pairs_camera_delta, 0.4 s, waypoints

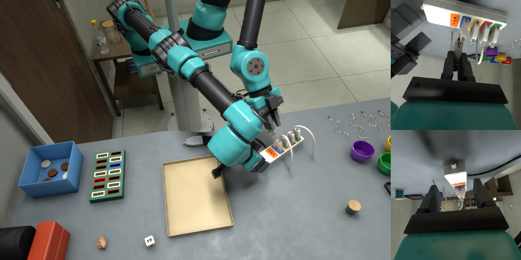R 183 87 857, 54 25 80, -56 -61 56, 68. L 234 -19 849, 40 87 29, 82 -48 31, 13. Camera 799, -8 -64 -76

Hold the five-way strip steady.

R: position x=+2 y=+3 z=+5 | L: position x=-3 y=+7 z=-1 grip=-12
